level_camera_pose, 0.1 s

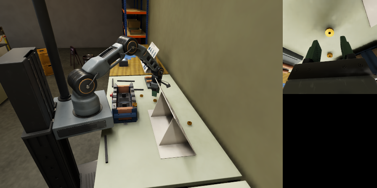R 122 601 1031, 0 100 0, -39 0 -92, 52. Base. Camera 682, 1 51 86, 100 -2 0
R530650508500600500461500408052 B500500500

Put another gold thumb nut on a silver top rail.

R530656508500600500461500408052
